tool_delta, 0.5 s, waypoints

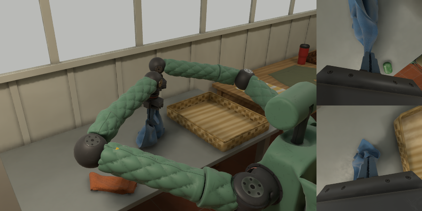R -35 729 1502, -10 99 12, 89 3 46, 3. L -52 736 1317, -9 99 12, 83 14 -54, 4. Base. Camera 932, -1 46 89, 100 2 0

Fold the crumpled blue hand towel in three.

R566521411507514553498 L524398409516504514496
